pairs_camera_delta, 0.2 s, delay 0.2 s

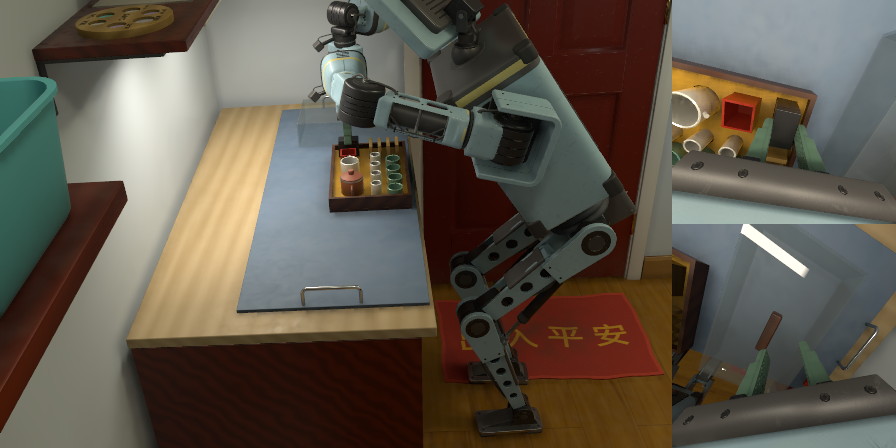R 35 -418 2193, 7 86 51, -60 -37 70, 42. L 33 -241 2030, 8 86 51, 2 -51 86, 31. Base. Camera 931, -7 -85 -52

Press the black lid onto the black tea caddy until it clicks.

R: position x=+0 y=+0 z=+0 | L: position x=+1 y=+11 z=+4 grip=-31 | base forward=+0 left=+0 turn_left=+0.0
